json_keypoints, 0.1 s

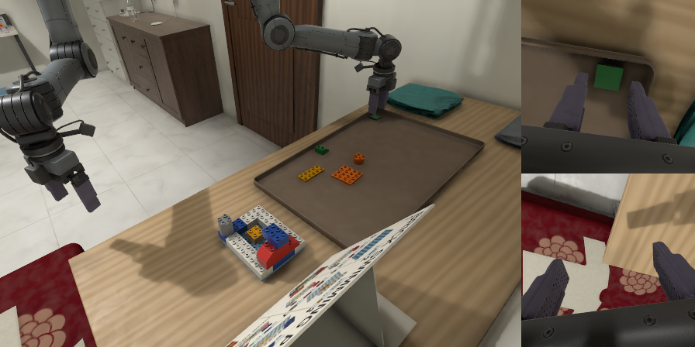R 483 -180 139, 0 0 -100, 50 87 -1, 94. L 46 696 48, 0 0 -100, -55 84 0, 44. Base. Camera 1018 210 560, -79 3 -61, 10 99 -7
{"right": {"points": [483.4, -179.1, 259.1, 454.3, -228.9, 139.4, 511.4, -130.2, 138.8]}, "left": {"points": [46.1, 695.7, 168.0, 28.1, 722.5, 48.0, 63.4, 668.6, 48.0]}, "base": [0.0, 0.0, 0.000]}

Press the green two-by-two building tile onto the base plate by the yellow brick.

{"right": {"points": [483.3, -179.1, 259.1, 454.3, -229.0, 139.4, 511.3, -130.3, 138.8]}, "left": {"points": [46.0, 695.3, 153.4, 28.0, 722.0, 33.4, 63.3, 668.1, 33.4]}, "base": [0.1, 0.0, 0.000]}
